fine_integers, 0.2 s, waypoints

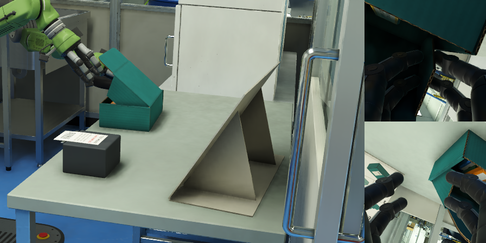R 441 -176 974, 67 7 -74, -45 83 -33, 51, tips 19 -34 146, 18 33 146, -18 33 146, -18 -33 146. L 481 100 910, 91 18 -37, -32 89 -34, 9, tips 18 15 146, 18 -10 145, -18 -14 146, -18 9 145. Base. Camera 1011 -1759 1342, -18 94 -29, 98 20 6
44112,-17583,97415,-7345,22905,-1899,5051,1860,-3356,14621,1842,3294,14649,-1842,3286,14630,-1842,-3288,14642,48092,9952,90950,-5529,18742,-1193,881,1830,1455,14621,1842,-1026,14545,-1842,-1354,14623,-1842,923,14541,0,0,0

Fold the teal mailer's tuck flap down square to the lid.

43845,-17362,98432,-11095,22282,-2857,5107,1852,-3393,14632,1842,3259,14641,-1842,3346,14583,-1842,-3252,14634,48131,9957,90925,-5555,18740,-1209,938,1831,1324,14576,1842,-1145,14578,-1842,-1197,14628,-1842,1040,14580,-6,18,1
